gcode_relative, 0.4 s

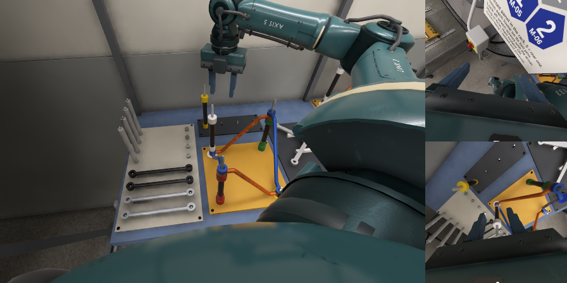R 438 -406 229, 0 1 -100, -86 -52 0, 46. L 107 322 525, 54 -2 -84, 9 -99 8, 110. Base. Head -42 48. Camera 88 -53 560, 50 -45 -74, -67 -74 0

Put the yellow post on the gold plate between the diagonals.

T1 G91 G1 X50.4 Y-20.9 Z0.4 A0.1 B-0.5 C40.1 S45.6
